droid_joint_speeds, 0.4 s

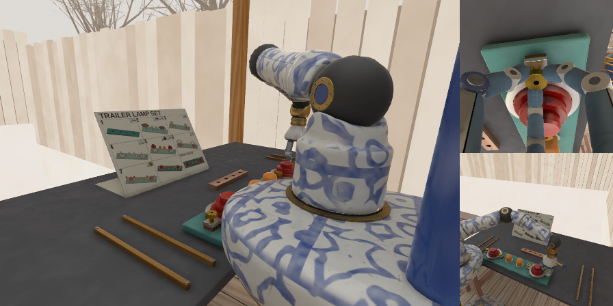R joints 36 73 -61 70 63 76 121, 301 -506 61, 1 10 -100, -79 61 6, 18, tips 0 -16 146, 14 8 145, -17 8 147. Torso joints 584. Base. Camera 0 419 319, 53 -82 -23, -83 -55 3

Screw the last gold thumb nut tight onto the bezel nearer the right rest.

[-0.03, 0.03, -0.10, 0.01, 0.08, 0.07, 0.84, 0.87, 0.000, -0.029, 0.012, 0.028, 0.012, 0.011, -0.036, 0.018, 0.016, 0.000, 0.000, 0.000, 0.000]
